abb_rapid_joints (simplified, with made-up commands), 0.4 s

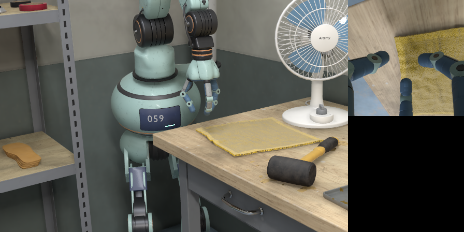R joints -15 15 120 -5 35 -48, 375 102 876, 1 0 -100, 39 92 0, 43, tips 0 -34 146, 23 14 146, -23 14 146. Torso joints 220. Camera 1977 -165 1337, -95 11 -28, 12 99 -5
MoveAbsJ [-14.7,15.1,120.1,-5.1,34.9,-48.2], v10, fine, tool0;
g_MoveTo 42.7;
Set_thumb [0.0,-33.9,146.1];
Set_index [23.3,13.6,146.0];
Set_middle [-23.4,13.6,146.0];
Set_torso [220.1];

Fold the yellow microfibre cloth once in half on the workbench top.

MoveAbsJ [-15.1,15.6,120.2,-5.1,34.2,-47.7], v20, fine, tool0;
g_MoveTo 41.3;
Set_thumb [0.0,-29.2,146.1];
Set_index [25.1,14.2,146.5];
Set_middle [-25.1,14.2,146.5];
